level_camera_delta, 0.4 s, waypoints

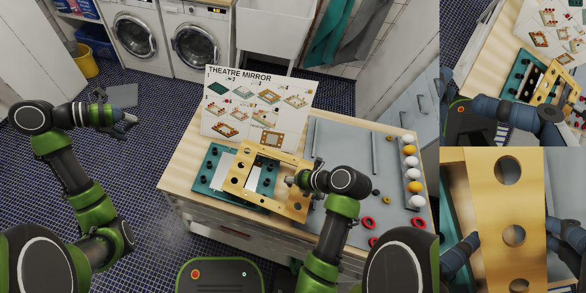R 289 720 284, 15 97 19, 91 -6 -42, 66, tips 0 -42 145, 12 41 146, -12 41 146. L -238 508 394, 46 81 36, 86 -51 5, 30, tips 0 -27 116, 12 -74 147, -12 -73 147. Base. Head 0 57. Camera 793, 0 84 54, 100 0 0

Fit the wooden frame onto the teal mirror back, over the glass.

R452505520493489505485t500524496i500479497m500479497 L500500500t500500500i500500500m500500500 B500500500
